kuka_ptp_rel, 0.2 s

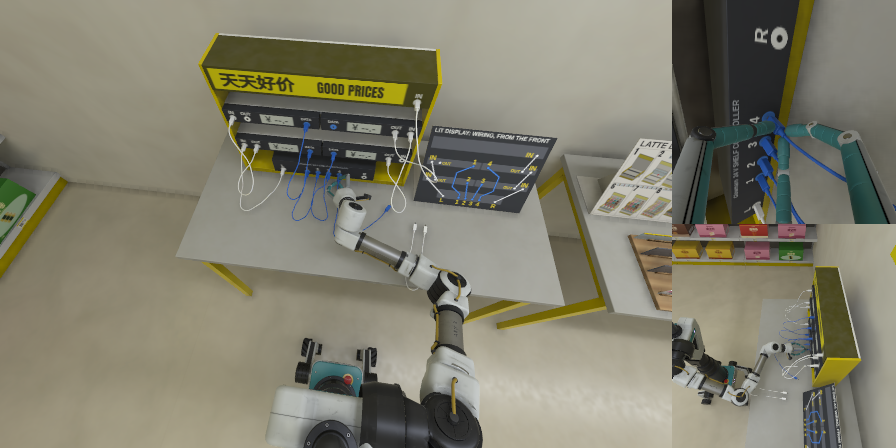R joints 66 19 -78 93 11 -61 -85, 799 88 43, 80 25 -55, -60 33 -73, 12, tips 0 -19 200, 8 4 199, -8 4 200. Torso joints 256. Base. Camera 148 4 960, 45 6 -89, 14 -99 0

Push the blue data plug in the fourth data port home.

PTP_REL {A1 0.22, A2 -0.09, A3 0.07, A4 -0.16, A5 0.27, A6 0.00, A7 -0.15}
GRIP(11.6)
